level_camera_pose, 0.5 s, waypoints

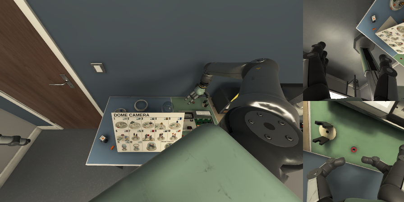R 399 689 576, 2 100 0, -92 2 -40, 35, tips 0 -28 129, 23 102 129, 0 25 131, -23 103 129. L -426 290 48, 0 100 0, 86 0 52, 126, tips 0 76 145, 23 -74 147, 0 -74 147, -23 -74 147. Base. Camera 757, 0 78 62, 100 0 0
R600672394502600500408502460035t500500500i500500500m500500500r500500500 L393573262500600500586500552126t500500500i500500500m500500500r500500500 B500500500

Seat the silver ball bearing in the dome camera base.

R599689396502600500408502460035t500501500i500501501m500498500
